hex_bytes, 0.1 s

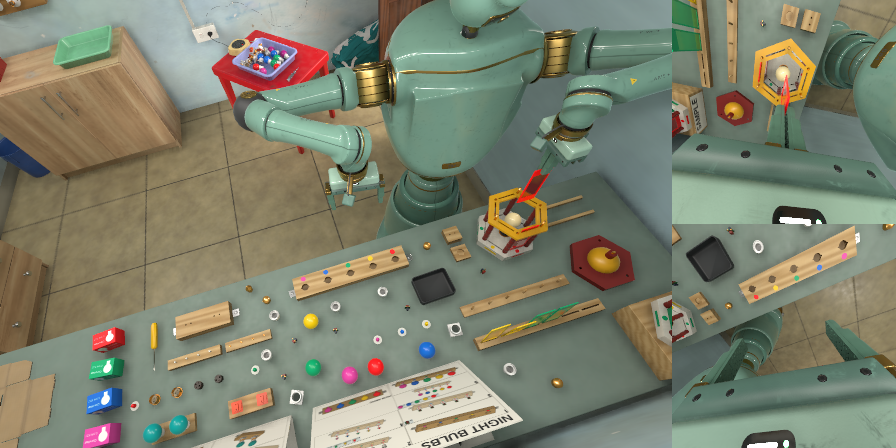R -31 733 495, 0 100 1, -99 1 -11, 110. L 432 709 540, 1 100 -1, -26 1 96, 2. Base. Camera 1042, -10 86 50, 99 11 0

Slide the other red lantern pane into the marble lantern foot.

8008008008008008000008188C585E800800800FFF800800800
